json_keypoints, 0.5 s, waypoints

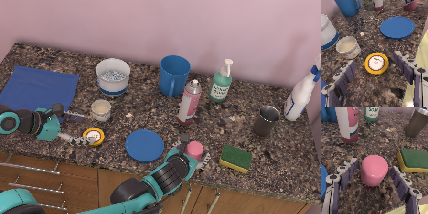R 794 -66 41, 79 30 -53, 35 -94 0, 76. L 545 181 61, 81 -13 -57, -16 -99 0, 86. Camera 252 -412 903, 48 47 -74, 78 -61 12
{"right": {"points": [698.5, -101.6, 104.7, 776.7, -20.9, 40.8, 810.4, -110.8, 40.6]}, "left": {"points": [448.5, 196.6, 129.9, 536.8, 128.2, 61.2, 554.0, 232.8, 60.9]}}

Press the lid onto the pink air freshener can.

{"right": {"points": [698.3, -101.6, 106.3, 782.1, -35.9, 42.4, 804.5, -95.7, 42.2]}, "left": {"points": [448.6, 196.6, 129.8, 536.9, 128.2, 61.0, 554.1, 232.8, 60.7]}}
